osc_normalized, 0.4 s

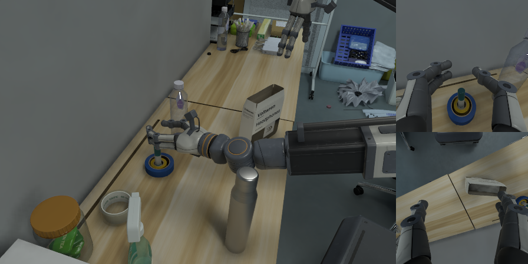R 588 18 304, 0 0 -100, 0 100 0, 126, tips 0 -75 146, 12 74 147, -12 74 147. L 756 420 145, 99 4 -14, 4 -100 -4, 37, tips 0 28 146, 12 -27 146, -12 -27 147. Camera 278 878 628, 48 -64 -60, -78 -62 3

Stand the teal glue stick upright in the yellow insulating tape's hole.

[0.000, 0.000, 0.000, 0.000, 0.000, 0.000, -1.00, 0.000, 0.000, 0.000, 0.000, 0.000, 0.000, 0.000, 0.000, 0.000, 0.003, -0.001, 0.121, 0.000, 0.000, 0.000, 0.40, 0.000, 0.000, 0.000, 0.000, 0.000, 0.000, 0.000, 0.000, 0.000]
